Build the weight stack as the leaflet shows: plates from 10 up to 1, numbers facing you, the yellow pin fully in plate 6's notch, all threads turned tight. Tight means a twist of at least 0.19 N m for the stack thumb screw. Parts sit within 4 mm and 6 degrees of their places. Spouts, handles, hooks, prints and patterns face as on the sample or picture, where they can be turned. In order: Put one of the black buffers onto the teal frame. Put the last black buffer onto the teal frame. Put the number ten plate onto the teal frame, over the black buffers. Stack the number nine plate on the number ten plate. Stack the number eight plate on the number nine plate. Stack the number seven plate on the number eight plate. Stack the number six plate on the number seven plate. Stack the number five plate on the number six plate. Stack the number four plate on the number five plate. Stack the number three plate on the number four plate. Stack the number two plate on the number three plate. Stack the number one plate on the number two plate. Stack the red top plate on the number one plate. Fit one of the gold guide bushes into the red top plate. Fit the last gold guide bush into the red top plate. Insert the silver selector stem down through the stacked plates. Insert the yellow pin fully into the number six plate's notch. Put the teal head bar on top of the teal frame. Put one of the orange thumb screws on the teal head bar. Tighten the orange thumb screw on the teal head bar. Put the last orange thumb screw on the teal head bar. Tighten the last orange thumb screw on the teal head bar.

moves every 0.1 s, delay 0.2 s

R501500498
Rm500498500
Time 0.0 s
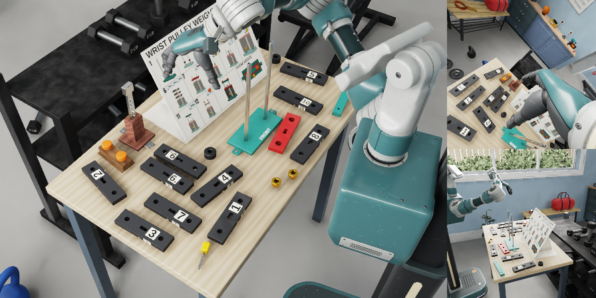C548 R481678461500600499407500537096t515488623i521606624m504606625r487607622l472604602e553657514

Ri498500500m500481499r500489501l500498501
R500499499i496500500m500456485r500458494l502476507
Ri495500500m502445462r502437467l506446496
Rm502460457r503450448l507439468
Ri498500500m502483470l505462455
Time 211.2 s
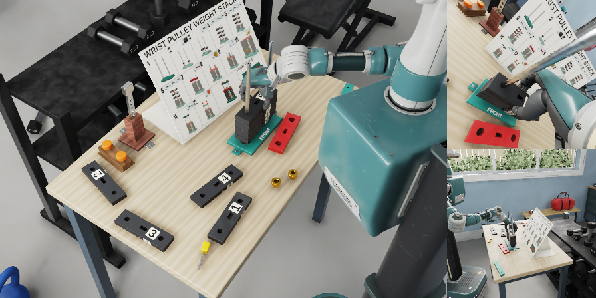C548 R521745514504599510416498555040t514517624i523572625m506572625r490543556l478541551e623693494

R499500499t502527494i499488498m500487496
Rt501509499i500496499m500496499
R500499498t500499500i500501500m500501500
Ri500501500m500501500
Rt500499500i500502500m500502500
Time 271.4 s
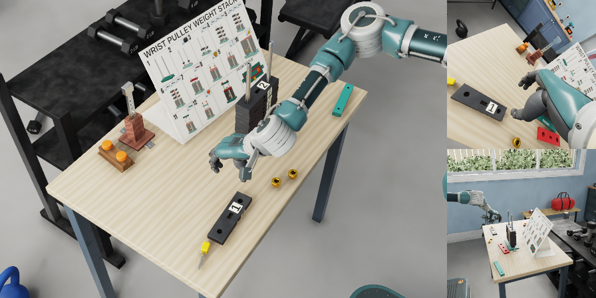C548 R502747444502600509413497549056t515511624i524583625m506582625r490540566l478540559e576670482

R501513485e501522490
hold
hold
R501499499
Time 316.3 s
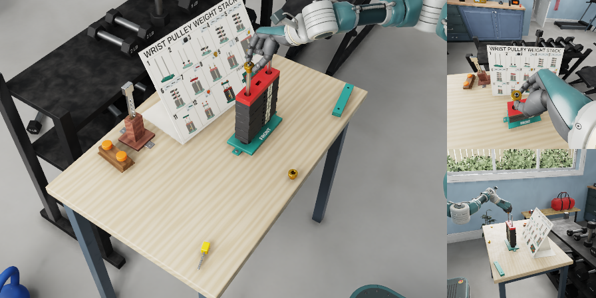C548 R516705504455587478457501590009t515531624i516564625m506545563r490543556l478542551e628672518

R500532498
R500524498
R501516499
R501509499
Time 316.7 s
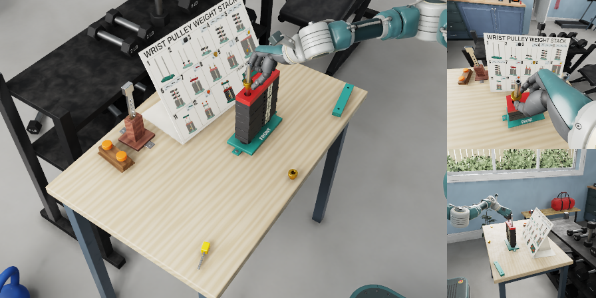C548 R516719504455586478457501590009t515531624i516564625m506545563r490543556l478542551e629678517

R501507499
R500504499
hold
hold
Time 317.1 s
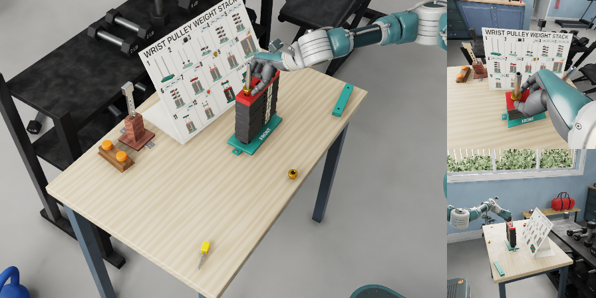C548 R517721504455586478457500590009t515531624i516564625m506545563r490543556l478542551e629679516

Rt501508498i500492498
Rt500501500i500500501
Rt500499500i500501500
Rt500499500i501502500
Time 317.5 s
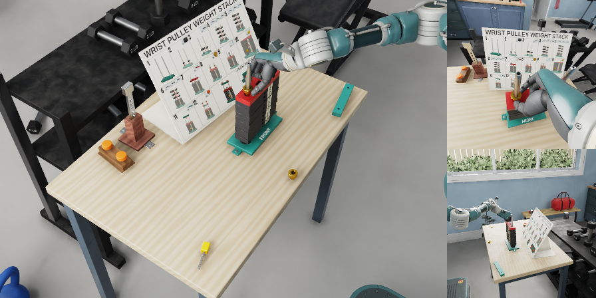C548 R516722504455586478457501590010t515530624i515564625m506545563r490543556l478542551e629679516

Rt500498500
Rt500498500i500503500
Rt500495500i499504500m500499504r500498504l500500502
Ri499504500m500498507r500499503l500499503
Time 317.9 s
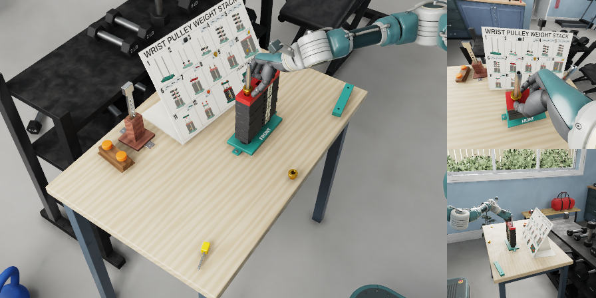C548 R516722504455586478457501590013t515527624i516566625m506545563r490543556l478542551e629680516

Rm500499508r500498507l501497504
Rm500500506r500499504l501498505
Rm500500502r500500504l500500503
Rm500500502r500500502l500500503
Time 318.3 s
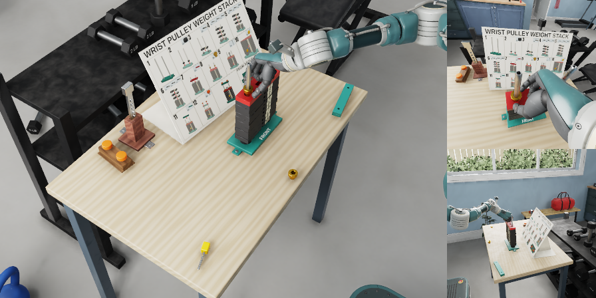C548 R516722504455586478457501590019t515523624i515571625m506543571r490541562l479539556e629680516

R500496498m500500502r500500502
R499492498
R497488498m500501502r500500502l501500501
R497487498r500499501
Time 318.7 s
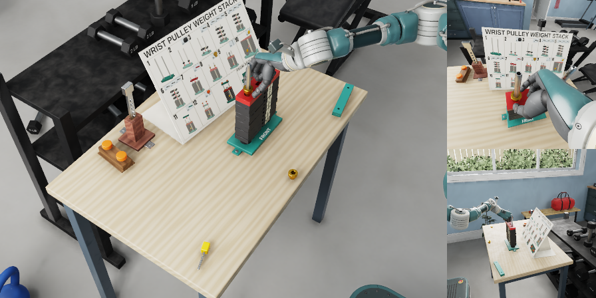C548 R516721504455586478457501590019t515523624i515571625m506543573r490541565l478539559e629679516

R498490498r500499501
R500495498
hold
R500499499
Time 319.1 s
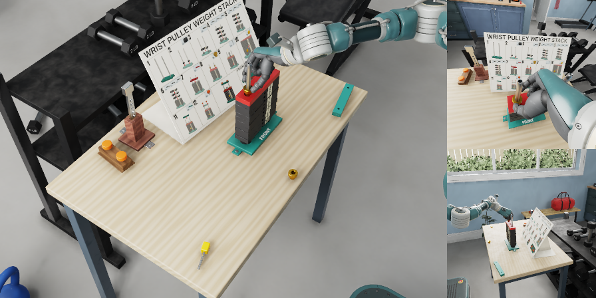C548 R515717504455586478457501590019t515523624i515571625m506544574r490540566l479539559e628678516

hold
Rt500505500i500495500
hold
Ri500495500
Rt500504500i500495500
Rt500504500i500495500
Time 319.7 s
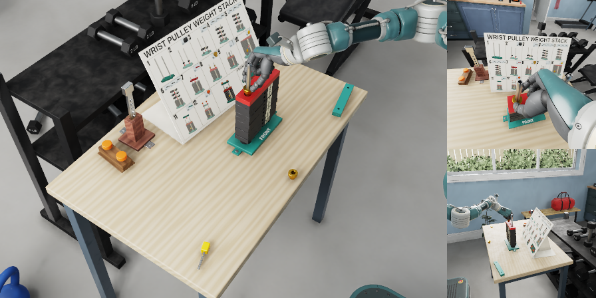C548 R515717504455586478457501590013t515527624i515567626m506544574r490540566l479539559e628678516

Rt500504500
Rt500503499i500495499m500500499
Rt500501500i500499500m499500500
Ri500501500
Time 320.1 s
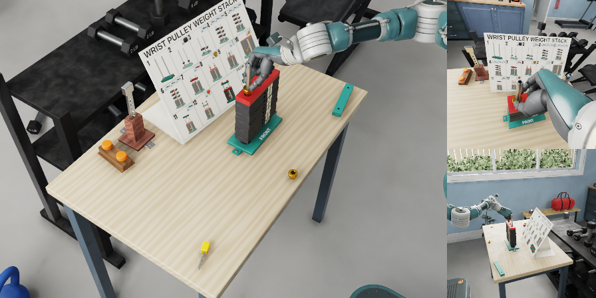C548 R515717504455586478457501590005t515532624i516560625m506544574r490540566l479539559e628678516

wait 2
Rm501500500
R500501499
R500504499
R501507498
R501507498
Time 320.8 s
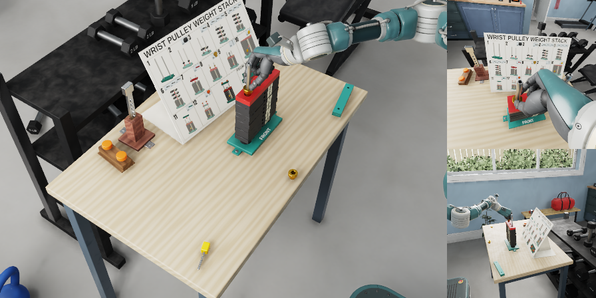C548 R515717504455586478457501590006t515532624i516561625m507544575r490540566l479539559e628678516

R501509499e500500500
R500511499
R500514499
R499517499t497499501i500499500
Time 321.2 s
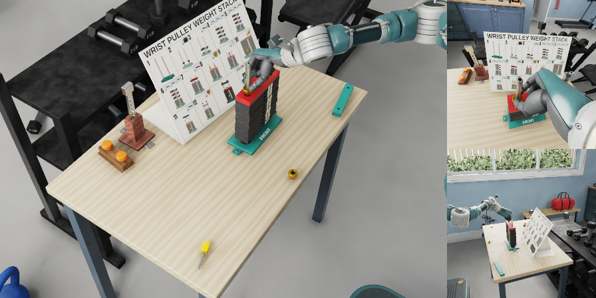C548 R516718504454586478457500590005t517533624i516562625m507544575r490540566l479539559e628678516

R499519498t496502500i500496499
R499521498500500498500t496507498i501491497m500500497r500500498l500500498
R498523499t496507498i502489497r500500497
R498522499t495508498i502488497m500500497r500500497l500500497
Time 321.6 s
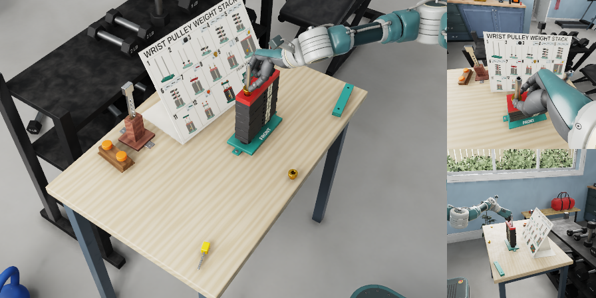C548 R516719504453585477457500590005t521534624i515563626m507544574r490540566l479539559e629679516

Rt494510498i502487496m500500497r500500497
Ri502486496m500500497r500500497l501501498
Rt494512497i502486495m500500497r500500497l501501498
R498517498t494513497i502485495m500500497r500500497l500501498
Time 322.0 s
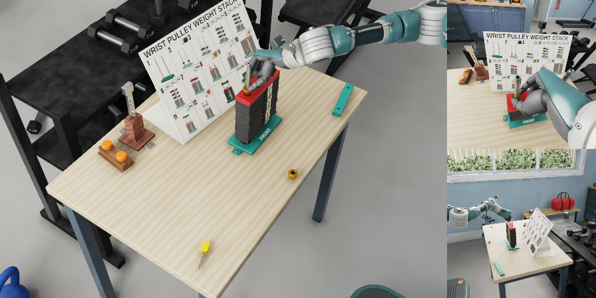C548 R516719504453585477456501590005t523533623i516562625m507544570r490540562l479539556e629679516

R497510498t495514496i503484494m500500497l500500498
R497504498t495515495i503483494m500500497r500501498l500500498
R498499497
R499501497i502485495m500500497r500501498l500501498
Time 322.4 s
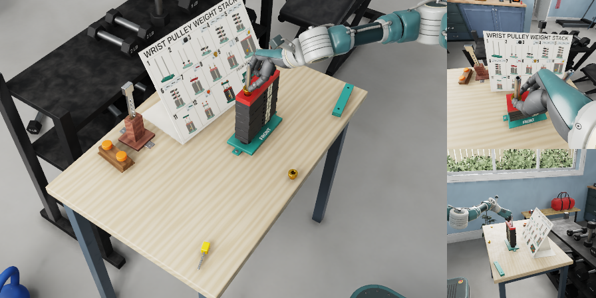C548 R516719504454586477456501590005t521533624i516561625m507544567r490540559l479540553e628678516

R500509497t498515496i502489496
R501515498t500513496i502490496r499501499l500501499
R500520498t499512497i501491497r499501499
R500522498t498510498i500493498m500501499
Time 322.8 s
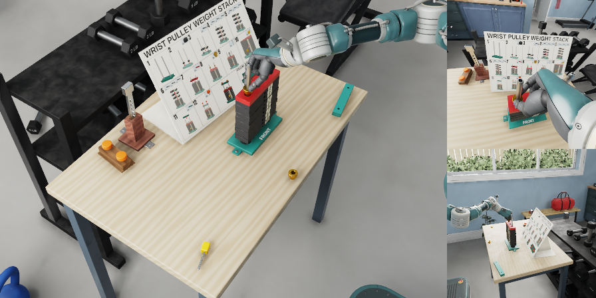C548 R515718504454586477456500590003t517533624i516558624m507544563r490541557l478541551e628679516

Rt498509497i500494498r500502499
R500519499t498508498
R500513499t498507498i501495499
R500507499t498509498i501494498e499496501
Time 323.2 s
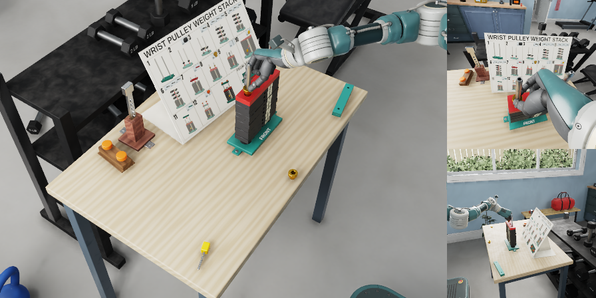C548 R515718504453585477456499590004t518533624i516558624m507545562r490543556l478541551e629679516

R500502498t498511497i501492497e499495501
R500500498t498510497
Rt498509497i500494498
R501500498
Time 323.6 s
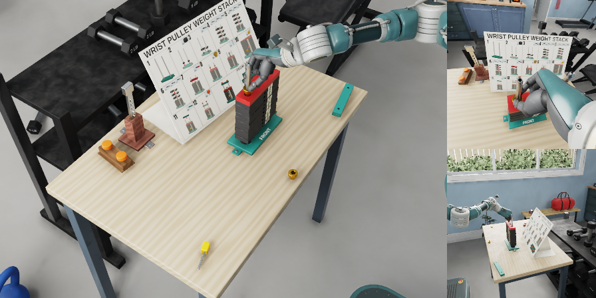C548 R515718504455586477457501590004t517533624i516558624m507545562r490543556l478541551e628678516

Rt499508498
Ri501494498
Rt499506499i501496499m500499501r500499501
Rt499499499i500503500m499500502r500499502l500499501
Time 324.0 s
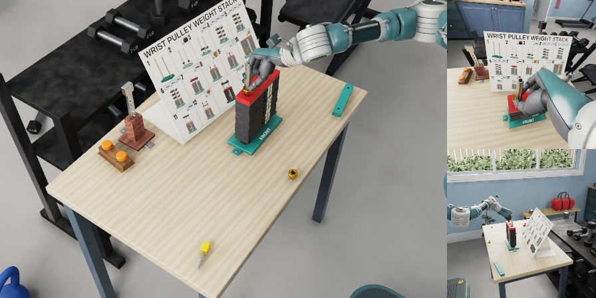C548 R515718504455586477457501590004t517533624i516558624m507545562r490543556l478541551e628677516

Rt498492500i499510501m499497507r500499505l501498505
Rt499489501i499513501m499499510r500498506l501498508
Rt499489501i499512501r500499504
Rt499493500i499505500r500500502
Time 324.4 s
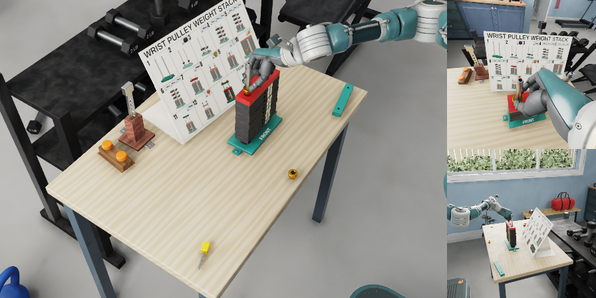C548 R515718504455586477457501590016t515525624i515569625m506543571r490541562l479539557e628678516

Rt500498500m500500502r500500502
hold
Rt500501500r500500502
Rr500500502
hold
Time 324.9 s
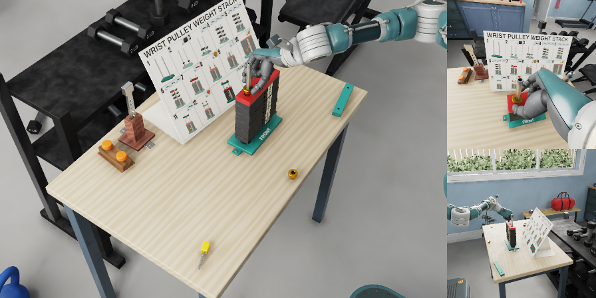C548 R515718504455586477457501590021t515522624i515572625m506543574r490541566l479539559e628678516

Rr500499501
R500501499
R500505498
R501508497
R501509497
R500507498
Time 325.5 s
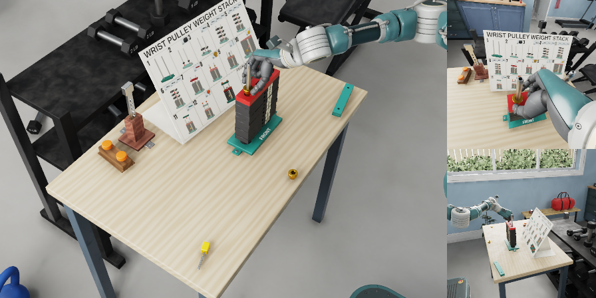C548 R515721504455586477457501590021t515522624i515572625m506543574r490540566l479539559e628678516

R500503498
hold
hold
hold
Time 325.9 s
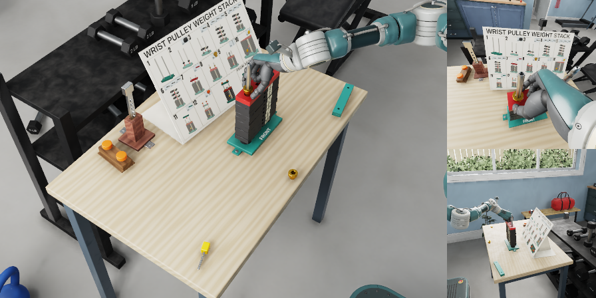C548 R515722503455586477457501590021t515522624i515572625m506543574r490540566l479539559e628679516

Rt500505500i500495500
hold
Ri500495500
Rt500504500i500495500
Rt500504500i500495500
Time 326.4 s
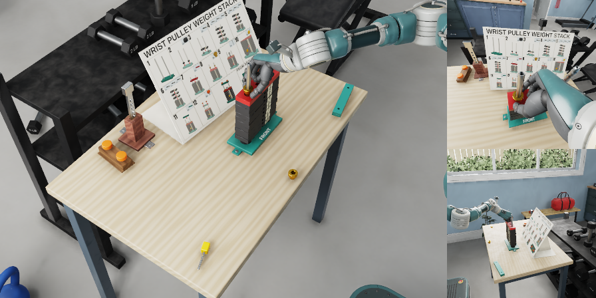C548 R515722503455586477457501590014t515526624i515568625m506543574r490540566l479539559e628679516

Rt500501500i501495500
Rt500503499i501496499
Rt500509497i501491497m500500498r500500498l500500498
Rt501515496i502487495m500500497r500500497
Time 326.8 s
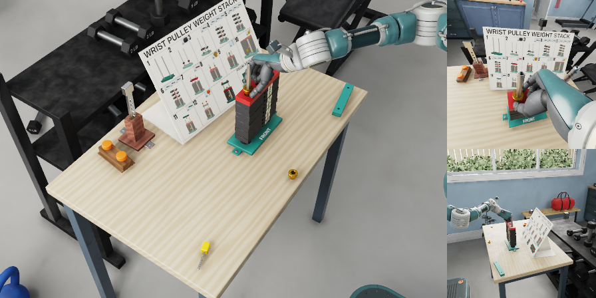C548 R515722503455586477457501590012t515527624i516565626m506543574r490540566l479539559e628679516

Rt502515496i502486496m500500497r500500497l501500497
Rt502511497m500500497r500500497
Rt502511497i501489497m500500497r500500497l501501498
Rt502512497i502488496m500500497r500500497l500500498
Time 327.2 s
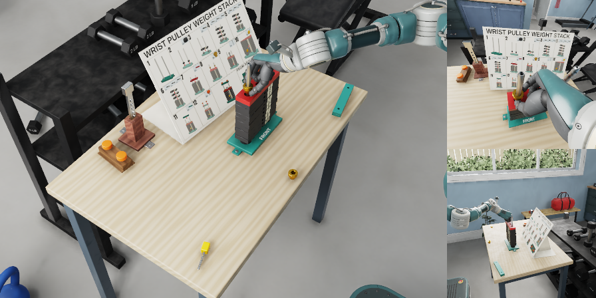C548 R515722503455586477457501590004t515533623i516560624m506543571r490540563l479539556e628679516

Ri502488496m500500497r500500497l500500498
Rt502513496m500500497l500500498
Rm500500497r500501497l500501498
hold
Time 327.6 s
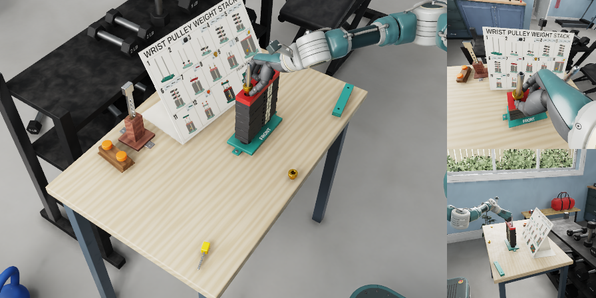C548 R516722503455586477457501590003t515533623i516559625m506544567r490540559l479539554e628679516

R499499498m500501498l500501498
R498499498m500501498r499501499
Rt503513496i502487495l500501499
R499500497i502486495m500501499r499501499
Rt504514496r500502499
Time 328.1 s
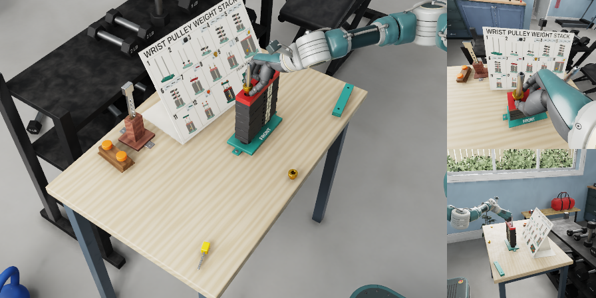C548 R515722503455586477457501590004t514533623i516560625m506545564r490541557l478541551e628679516

R498501498
hold
R498500499
hold
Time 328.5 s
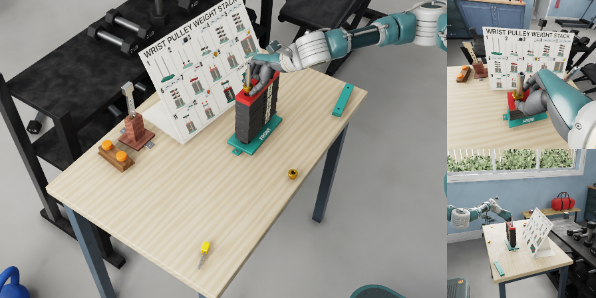C548 R515722504455586478457501590004t514533623i516559624m506545563r490543556l478541551e628680516

R499500498
R499501497t505515495i502488496
R500501498
hold
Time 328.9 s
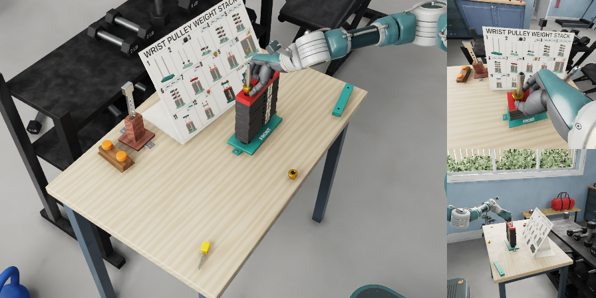C548 R515722504455586478457501590004t515533623i516559624m506545563r490543556l478541551e628680516

hold
Rt503511497i501490497
Rt501504499i500497499
Rt500499500i500501500
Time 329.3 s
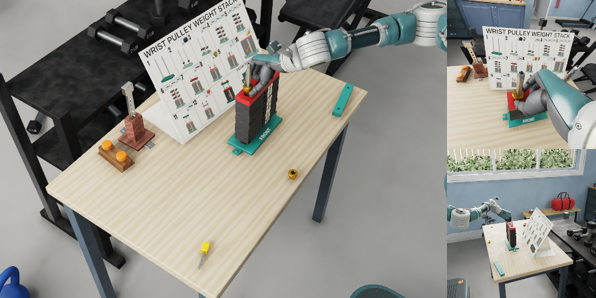C548 R515723503455586477457501590004t515533623i516559625m506545563r490543556l478541551e628680516

Rt500499500i500501500
Rt500498500i500502500
Rt500498500i500502500
Rt501494500i500506500m500500502r500499501l500499501
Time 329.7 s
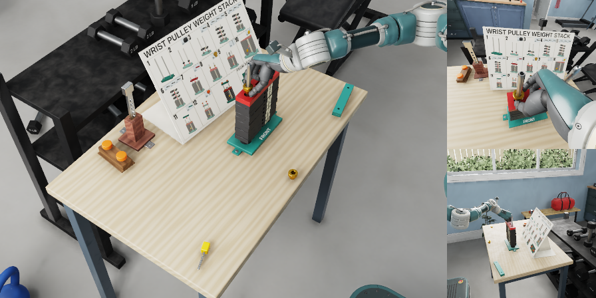C548 R515722503455586477457501590007t515531623i516562625m506545563r490543556l478541551e628680516

Rt501490500i500508500m500501504r500499502l501498503
Rt500489501i499507501m500499505r500498506l501498505
Rt499492501i499506501m500498507r500499504
Rt499498501i499506501m500497505
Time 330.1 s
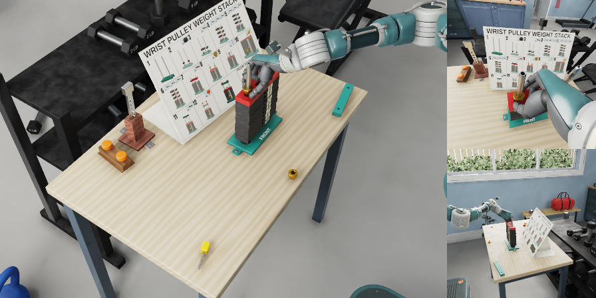C548 R515723503455586477457501590019t516523624i516568625m506545567r490541559l479540554e628680516

Rt500502500m500499505r500498503l500500502
Ri499505500m500500502r500498503
Rm500501502r500499503l500500502
Rl500500502
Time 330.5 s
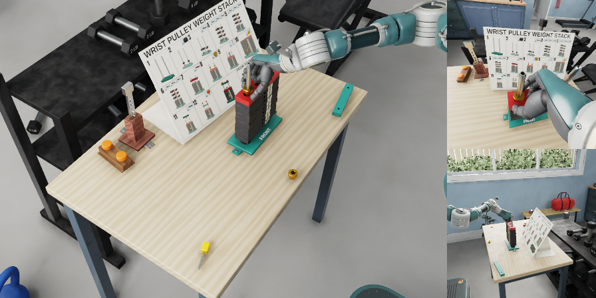C548 R515722503455586477457501590021t515521624i515572625m506543573r490539563l479539557e628680516

Rr500501501
Rm500500501r500501501
Ri499501500r500501501
R501502499i499501501r500500501
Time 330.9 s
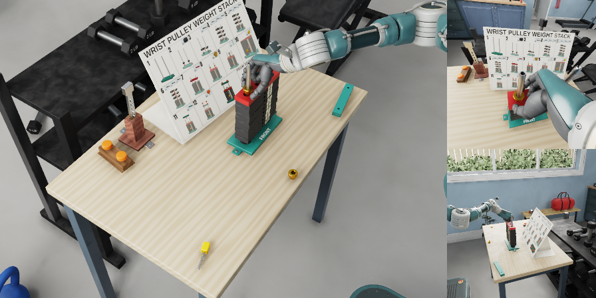C548 R515722503455586478457501590022t515522624i515573625m506543574r490540565l478539559e628680516

R501503499
R501504499
R502504500500499499500i500501500
R502504500500498499500
Ri499501500
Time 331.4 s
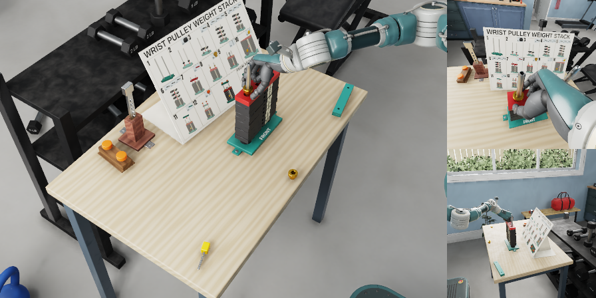C548 R515722503455586478456500590021t515522624i515572626m506543574r490540566l478539559e628680516

R502503499
hold
hold
hold
hold
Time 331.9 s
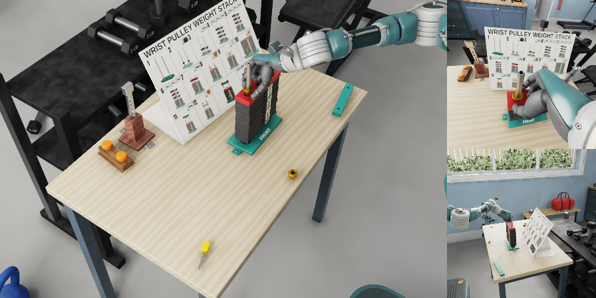C548 R515722504455586477455500589021t515522624i515571625m506543574r490540566l478539559e629680516

R502504500
R503504500
R503503500
hold
hold
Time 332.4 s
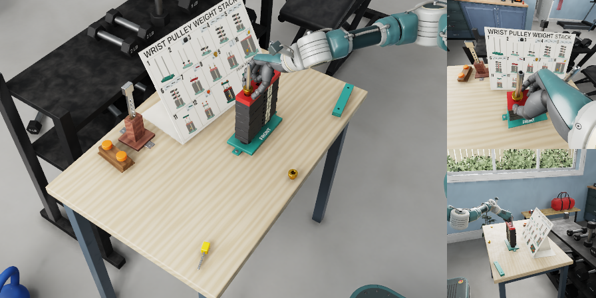C548 R516722504455586477455500589021t515522624i515571625m506543574r490540566l478539559e629680516

hold
R501502500i498501500
R501499500
R500495499
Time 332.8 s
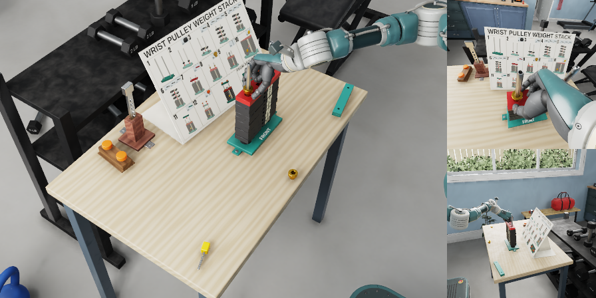C548 R516722504455586477455500589021t515522624i515571625m506543574r490540566l478539559e629680516

R499492498
R498493497i501500500
Ri501499500
hold
